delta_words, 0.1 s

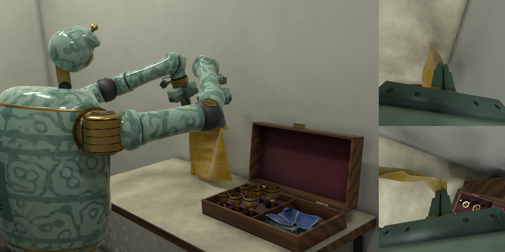R 84 346 1606, 19 97 13, 93 -14 -35, 2. L -27 335 1751, 19 98 10, 77 -21 61, 2. Base. Camera 586, -2 21 98, 100 8 0

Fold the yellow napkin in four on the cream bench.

R right 3 down 7 tipaway 0 close 2 L right 1 down 6 away 2 tipaway 2 tipleft 2 close 2 B500500500
